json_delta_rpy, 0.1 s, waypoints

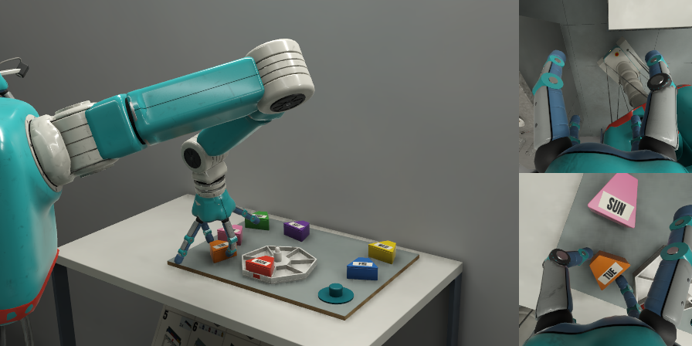R 301 -481 35, 18 -9 -98, -84 -54 -10, 51, tips 0 -32 123, 96 0 108, 0 32 123, -96 0 108. L 351 -52 282, 0 0 -100, 0 -100 0, 126, tips 0 73 123, 73 0 123, 0 -73 123, -73 0 123. Base. Camera -1050 -451 621, 95 -8 -31, -9 -100 -3

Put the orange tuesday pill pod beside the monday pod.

{"right": {"position": {"x": 0.0, "y": 0.0, "z": 0.2}, "rotation": {"roll": 0.1, "pitch": -0.3, "yaw": -0.6}, "grip": 0.33, "thumb": {"thumb_x": 0.0, "thumb_y": 2.0, "thumb_z": 0.0}, "index": {"index_x": 0.1, "index_y": 0.0, "index_z": -0.1}, "middle": {"middle_x": 0.0, "middle_y": -3.0, "middle_z": -1.0}, "ring": {"ring_x": 0.2, "ring_y": 0.0, "ring_z": 0.6}}, "left": {"position": {"x": -0.1, "y": 0.0, "z": 0.0}, "rotation": {"roll": 0.0, "pitch": -0.1, "yaw": -0.5}}, "base": {"forward": -0.4, "left": -0.1, "turn_left": 0.1}}
